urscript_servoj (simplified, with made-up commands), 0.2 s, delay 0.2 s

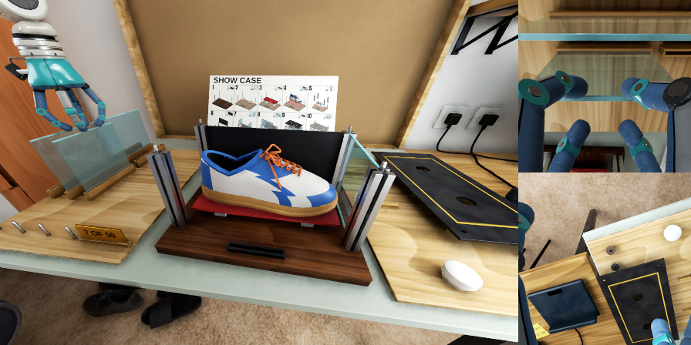R joints 71 85 -45 123 107 -101 10, 362 -334 312, 1 0 -100, 69 73 1, 126, tips 0 -71 123, 96 0 108, 0 71 123, -96 0 109. L joints 73 111 -93 102 -73 66 67, 324 591 179, 1 -2 -100, 41 91 -2, 39, tips 0 26 123, 26 0 123, 0 -26 123, -26 0 123. Torso joints 438. Base. Head 28 32. Camera 156 42 293, 76 39 -52, 46 -89 0
right: servoj([1.2305, 1.4832, -0.7926, 2.1404, 1.8663, -1.7561, 0.1824])
right: rq_move(0)
right: set_thumb([0.000, -0.071, 0.123])
right: set_index([0.096, 0.000, 0.108])
right: set_middle([0.000, 0.071, 0.123])
right: set_ring([-0.096, 0.000, 0.109])
left: servoj([1.2661, 1.9449, -1.6157, 1.7887, -1.2821, 1.1605, 1.1753])
left: rq_move(176)
left: set_thumb([0.000, 0.026, 0.123])
left: set_index([0.026, 0.000, 0.123])
left: set_middle([0.000, -0.026, 0.123])
left: set_ring([-0.026, 0.000, 0.123])
set_torso([0.438])
set_base([0.000, 0.000, 0.0000])
set_head([0.4803, 0.5507])

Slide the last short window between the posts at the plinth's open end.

right: set_index([0.096, 0.000, 0.109])
right: set_ring([-0.095, 0.000, 0.109])
left: servoj([1.2117, 1.9105, -1.6481, 1.7816, -1.2964, 1.0707, 1.1777])
left: rq_move(199)
left: set_thumb([0.000, 0.020, 0.123])
left: set_index([0.020, 0.000, 0.123])
left: set_middle([0.000, -0.020, 0.123])
left: set_ring([-0.020, 0.000, 0.123])
set_base([0.000, 0.000, 0.0004])
set_head([0.4776, 0.5503])
